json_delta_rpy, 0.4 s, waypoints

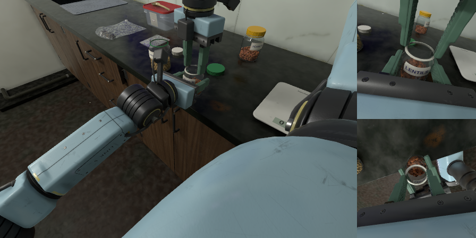R 336 -373 128, 0 0 -100, -99 11 0, 43. L 337 -382 82, 12 -97 -20, -99 -13 1, 59. Camera 77 -56 362, 48 -48 -74, -71 -71 0

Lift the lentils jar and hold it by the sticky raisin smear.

{"right": {"position": {"x": -0.2, "y": -0.3, "z": 0.0}, "rotation": {"roll": 0.0, "pitch": 0.0, "yaw": 0.6}, "grip": 0.30}, "left": {"position": {"x": -0.1, "y": -0.3, "z": 0.0}, "rotation": {"roll": 0.0, "pitch": 0.0, "yaw": 0.1}, "grip": 0.45}}
